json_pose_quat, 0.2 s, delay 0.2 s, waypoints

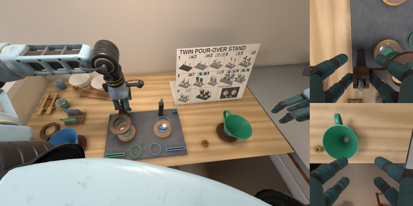R 362 -381 1020, 0 0 -100, 30 -95 0, 40, tips 19 -28 131, 19 28 131, -19 29 131, -19 -28 131. L 341 190 938, -1 0 -100, -96 -29 1, 41, tips 18 29 131, 19 -29 131, -19 -19 133, -19 19 133. Base. Head 12 57. Camera 120 13 1335, 53 11 -84, 20 -98 0
{"right": {"position": [0.362, -0.381, 1.020], "rotation": [0.001, -0.988, -0.152, -0.002], "gripper": 0.040, "thumb": [0.019, -0.028, 0.131], "index": [0.019, 0.028, 0.131], "middle": [-0.019, 0.029, 0.131], "ring": [-0.019, -0.028, 0.131]}, "left": {"position": [0.341, 0.190, 0.938], "rotation": [0.003, 0.804, -0.594, -0.003], "gripper": 0.041, "thumb": [0.018, 0.029, 0.131], "index": [0.019, -0.029, 0.131], "middle": [-0.019, -0.019, 0.133], "ring": [-0.019, 0.019, 0.133]}, "base": [0.000, 0.000, 0.000], "head": [0.202, 1.001]}

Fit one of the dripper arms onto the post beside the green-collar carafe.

{"right": {"rotation": [0.003, -0.988, -0.152, -0.004], "gripper": 0.041, "index": [0.019, 0.027, 0.131], "middle": [-0.019, 0.030, 0.131]}, "left": {"position": [0.341, 0.190, 0.939], "rotation": [0.003, 0.806, -0.592, 0.000], "gripper": 0.049, "thumb": [0.018, 0.033, 0.131], "index": [0.019, -0.034, 0.131], "middle": [-0.019, -0.024, 0.133], "ring": [-0.019, 0.024, 0.133]}, "base": [0.000, -0.001, 0.000]}
